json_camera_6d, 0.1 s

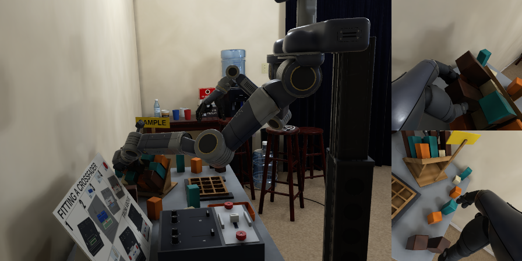R 74 -53 1540, 6 97 23, -99 10 -14, 96, tips 15 -12 123, 24 106 124, 6 106 125, -10 41 66, -21 39 60. L -253 135 1304, 26 51 82, 95 4 -32, 33, tips 16 -24 124, 25 -71 126, 7 -71 125, -10 -43 56, -22 -42 51. Base. Camera 1378, -4 -98 -21
{"right": {"position": [0.074, -0.053, 1.540], "rotation": [0.156, 0.219, -0.963, -0.986, 0.098, -0.137], "gripper": 0.096, "thumb": [0.015, -0.012, 0.123], "index": [0.024, 0.106, 0.124], "middle": [0.006, 0.106, 0.125], "ring": [-0.010, 0.041, 0.066], "little": [-0.021, 0.039, 0.060]}, "left": {"position": [-0.253, 0.135, 1.304], "rotation": [0.189, -0.862, 0.470, 0.948, 0.035, -0.316], "gripper": 0.033, "thumb": [0.016, -0.024, 0.124], "index": [0.025, -0.071, 0.126], "middle": [0.007, -0.071, 0.125], "ring": [-0.010, -0.043, 0.056], "little": [-0.022, -0.042, 0.051]}, "base": [0.000, 0.000, 0.000]}

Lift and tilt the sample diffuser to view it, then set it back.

{"right": {"position": [0.074, -0.053, 1.540], "rotation": [0.156, 0.220, -0.963, -0.986, 0.098, -0.137], "gripper": 0.096, "thumb": [0.015, -0.012, 0.123], "index": [0.024, 0.106, 0.124], "middle": [0.006, 0.106, 0.125], "ring": [-0.010, 0.041, 0.066], "little": [-0.021, 0.039, 0.060]}, "left": {"position": [-0.252, 0.136, 1.304], "rotation": [0.190, -0.859, 0.475, 0.948, 0.034, -0.317], "gripper": 0.035, "thumb": [0.016, -0.022, 0.124], "index": [0.025, -0.073, 0.126], "middle": [0.006, -0.073, 0.125], "ring": [-0.010, -0.042, 0.056], "little": [-0.021, -0.041, 0.052]}, "base": [0.000, 0.000, 0.000]}
